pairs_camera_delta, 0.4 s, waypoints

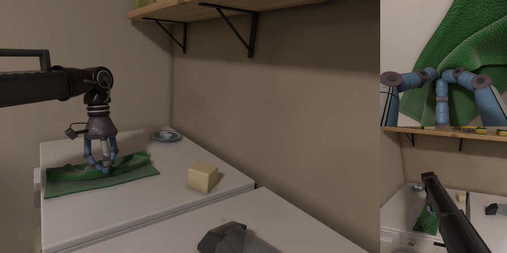R -245 118 688, 4 99 15, -51 -11 86, 7, tips 0 -20 143, 8 1 143, -7 1 143. Camera 362, 4 -95 -30

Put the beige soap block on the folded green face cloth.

position x=+0 y=+0 z=+0 grip=+38 thumb thumb_x=+0 thumb_y=-11 thumb_z=+4 index index_x=+19 index_y=+14 index_z=+4 middle middle_x=-21 middle_y=+15 middle_z=+3
